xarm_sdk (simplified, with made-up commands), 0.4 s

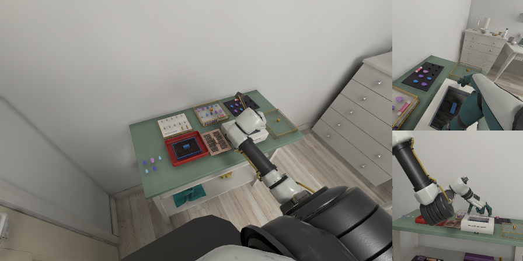R 444 -503 98, 47 -4 -88, -7 -100 1, 96, tips 15 -12 123, 24 106 124, 6 106 125, -10 40 66, -21 39 60. Base. Camera 66 -40 691, 57 -29 -77, -45 -89 0
arm.set_servo_cartesian([443.6, -503.3, 97.8, 179.1, -28.4, -3.4])
arm.set_gripper_position(850)
arm.move_thumb(15.1, -12.1, 122.9)
arm.move_index(23.6, 105.9, 124.1)
arm.move_middle(6.1, 105.9, 125.3)
arm.move_ring(-9.6, 40.5, 65.7)
arm.move_little(-21.3, 38.9, 59.7)
base.move(0.0, 0.0, 0.0)

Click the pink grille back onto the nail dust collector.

arm.set_servo_cartesian([455.8, -441.4, 98.4, 179.4, -17.5, -3.6])
arm.set_gripper_position(592)
arm.move_thumb(15.2, 9.8, 124.5)
arm.move_index(23.6, 85.5, 125.7)
arm.move_middle(6.1, 88.4, 125.4)
arm.move_ring(-9.7, 40.5, 65.7)
arm.move_little(-21.2, 38.9, 59.3)
